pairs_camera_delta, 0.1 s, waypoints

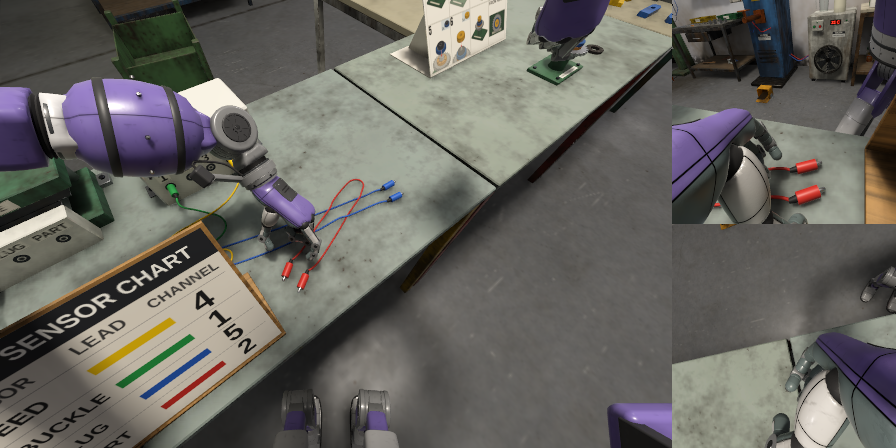R 316 -298 373, 31 -43 85, 13 90 41, 16, tips 17 25 106, 17 68 108, 6 43 74, -10 40 66. L -87 52 484, -11 82 57, -97 -22 13, 42, tips 15 -8 118, 15 -86 120, 6 -43 74, -10 -40 66. Base. Head 0 59. Camera 488, 0 -51 -86

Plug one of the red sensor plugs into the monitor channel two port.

R: position x=+0 y=+0 z=+0 grip=+1 thumb thumb_x=+0 thumb_y=+0 thumb_z=+0 index index_x=+0 index_y=+0 index_z=+0 middle middle_x=+0 middle_y=+0 middle_z=+0 ring ring_x=+0 ring_y=+0 ring_z=+0 | L: position x=-13 y=+10 z=+5 rotation rx=+0.0 ry=+0.0 rz=+0.0 grip=-1 thumb thumb_x=+0 thumb_y=+0 thumb_z=+0 index index_x=+0 index_y=+0 index_z=+0 middle middle_x=+0 middle_y=+0 middle_z=+0 ring ring_x=+0 ring_y=+0 ring_z=-1 | base forward=+0 left=+0 turn_left=+0.0
